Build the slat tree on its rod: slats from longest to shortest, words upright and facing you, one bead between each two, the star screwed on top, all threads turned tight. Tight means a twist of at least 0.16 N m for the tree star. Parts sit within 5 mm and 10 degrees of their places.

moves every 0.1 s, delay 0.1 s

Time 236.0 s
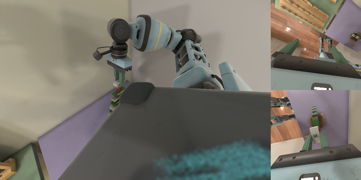C545 R478576337492599490426501567025e555538363 L393508187500600500545500589110e440482133 E437545

R496502500
R497504500
R499505500
R500506500
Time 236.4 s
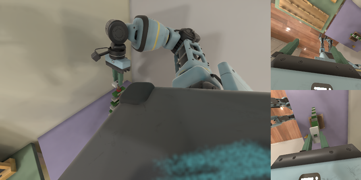C545 R476577337492599490426501567025e553537363 L393508187500600500545500589110e440482133 E437545

R500506500
R500505500
R500505500
R500505500
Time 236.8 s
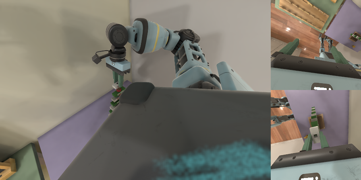C545 R476579337492599490426501567025e554538363 L393508187500600500545500589110e440482133 E437545

R500505500
R500506500
R501506501
R501505501
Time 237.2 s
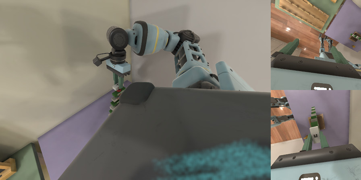C545 R476582337492599490426501567025e554539363 L393508187500600500545500589110e440482133 E437545

hold
R500501500
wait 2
R500503500
R500505500
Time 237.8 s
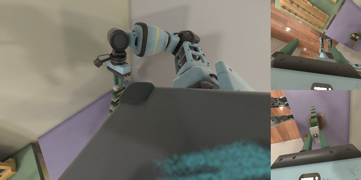C545 R476583337492599490426501567025e554539363 L393508187500600500545500589110e440482133 E437545

R500504500
R500503501
hold
hold
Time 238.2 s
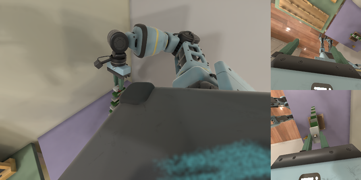C545 R476584337492599490426501567025e554540363 L393508187500600500545500589110e440482133 E437545

hold
R500500500500501500513
hold
hold
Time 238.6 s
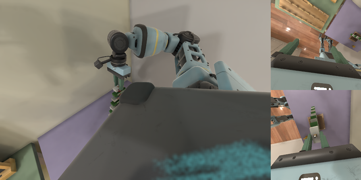C545 R476584337492599490426501567033e554540363 L393508187500600500545500589110e440482133 E437545

hold
R504494504
R510484512
R512472518
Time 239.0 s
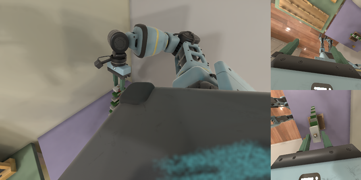C545 R477583338492599490426501567038e555540363 L393508187500600500545500589110e440482133 E437545

R510461522
R498457519
R480459511e477475502
R462466503e462469504
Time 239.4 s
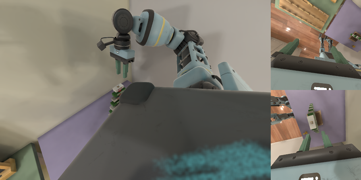C545 R479568346491599489426501568038e556538362 L393508187500600500545500589110e440482133 E437545

R449475500e453469502
R448485499e452474499
R455493499e459481497
R465498499e469487496
